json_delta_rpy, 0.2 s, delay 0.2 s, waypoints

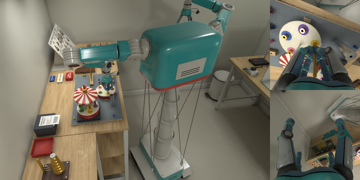R 447 -371 381, 0 0 -100, 0 100 0, 126, tips 0 -73 123, 72 0 123, 0 72 123, -72 0 123. L 235 385 102, 0 0 -100, -67 -74 0, 1, tips 0 8 123, 7 0 123, 0 -7 123, -7 0 123. Base. Camera -811 673 1010, 68 -33 -65, -42 -91 2

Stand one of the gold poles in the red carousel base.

{"right": {"position": {"x": 0.6, "y": 0.9, "z": -0.3}, "rotation": {"roll": 0.0, "pitch": -0.1, "yaw": 0.0}, "thumb": {"thumb_x": 0.0, "thumb_y": 0.1, "thumb_z": 0.0}, "middle": {"middle_x": 0.0, "middle_y": -0.1, "middle_z": 0.0}, "ring": {"ring_x": 0.1, "ring_y": 0.0, "ring_z": 0.0}}, "left": {"position": {"x": 0.0, "y": 0.0, "z": -8.0}, "rotation": {"roll": 0.0, "pitch": -0.1, "yaw": 0.0}, "grip": 0.00, "thumb": {"thumb_x": 0.0, "thumb_y": -7.2, "thumb_z": -4.1}, "index": {"index_x": -12.0, "index_y": 1.0, "index_z": -7.0}, "middle": {"middle_x": 0.0, "middle_y": 11.3, "middle_z": -6.7}, "ring": {"ring_x": 12.9, "ring_y": 1.0, "ring_z": -7.8}}, "base": {"forward": 0.0, "left": 0.1, "turn_left": -0.1}}
